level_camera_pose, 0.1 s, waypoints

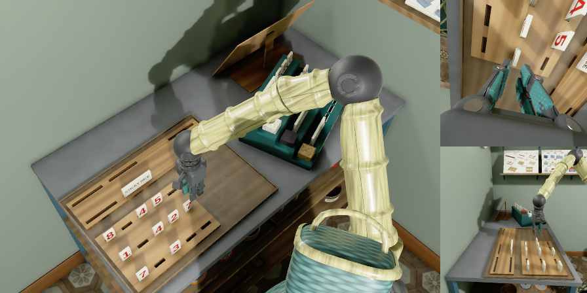R -90 1234 765, 0 100 0, -68 0 73, 22. Base. Camera 1337, 0 80 60, 100 0 0
R477808441500600500432500573022 B500500500

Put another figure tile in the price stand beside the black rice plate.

R475810439499600500432500573022
